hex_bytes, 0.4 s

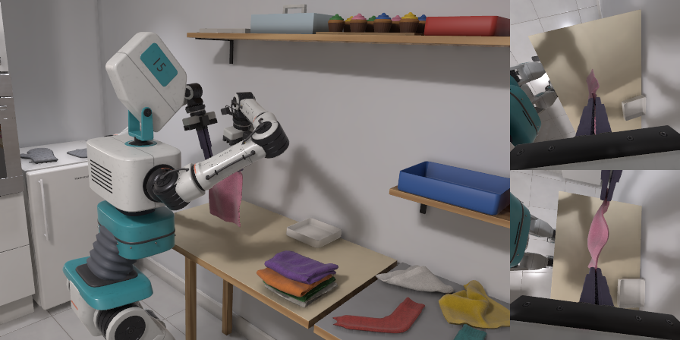R -42 426 1494, -5 96 27, 75 -14 64, 3. L -169 426 1643, 26 96 -9, 75 -14 64, 4. Base. Camera 1514, 1 28 96, 100 -4 0

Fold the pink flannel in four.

7F88007FF800800800FFF7F8801803800800800FFF800800947
